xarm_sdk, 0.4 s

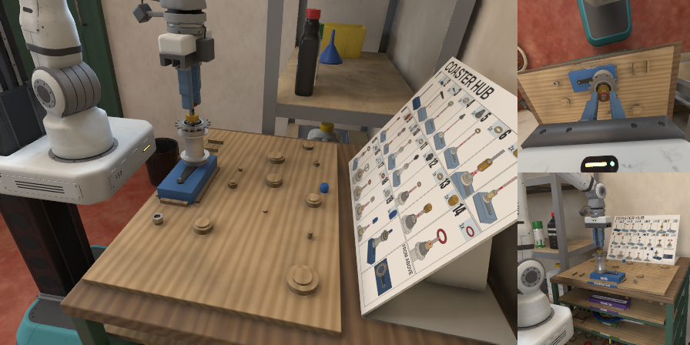R 406 -106 1036, 0 0 -100, 13 99 0, 20. Camera 618 -668 1241, -11 84 -52, 99 16 4
arm.set_servo_cartesian([405.5, -105.8, 1036.5, 180.0, -0.2, 172.6])
arm.set_gripper_position(157)

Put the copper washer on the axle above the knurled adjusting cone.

arm.set_servo_cartesian([405.5, -105.7, 1021.1, 180.0, -0.2, 172.6])
arm.set_gripper_position(128)
